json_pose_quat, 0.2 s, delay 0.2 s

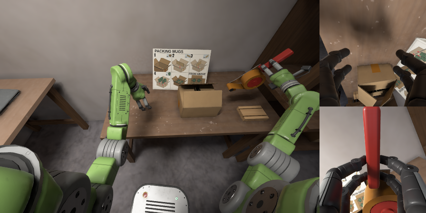R 718 -510 338, 99 11 -1, 8 -83 -55, 15, tips 19 -14 145, 18 16 146, -18 17 146, -18 -14 146. L 574 125 164, 27 -28 -92, 95 23 21, 87, tips 18 51 147, 18 -51 147, -18 -51 147, -18 51 146. Base. Head 5 52. Camera 110 5 713, 61 5 -79, 9 -100 0
{"right": {"position": [0.718, -0.510, 0.338], "rotation": [0.238, -0.692, 0.168, -0.661], "gripper": 0.015, "thumb": [0.019, -0.014, 0.145], "index": [0.018, 0.016, 0.146], "middle": [-0.018, 0.017, 0.146], "ring": [-0.018, -0.014, 0.146]}, "left": {"position": [0.574, 0.125, 0.164], "rotation": [0.197, 0.618, 0.761, -0.024], "gripper": 0.087, "thumb": [0.018, 0.051, 0.147], "index": [0.018, -0.051, 0.147], "middle": [-0.018, -0.051, 0.147], "ring": [-0.018, 0.051, 0.146]}, "base": [0.000, 0.000, 0.000], "head": [0.087, 0.907]}

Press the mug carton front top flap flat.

{"right": {"position": [0.741, -0.546, 0.267], "rotation": [0.305, -0.676, 0.235, -0.628], "gripper": 0.000, "thumb": [0.019, 0.013, 0.130], "index": [0.017, -0.026, 0.118], "middle": [-0.019, -0.026, 0.116], "ring": [-0.019, 0.025, 0.122]}, "left": {"position": [0.636, 0.028, 0.196], "rotation": [0.181, 0.634, 0.750, -0.054], "gripper": 0.086, "index": [0.018, -0.052, 0.147], "ring": [-0.018, 0.052, 0.146]}, "head": [0.085, 0.907]}
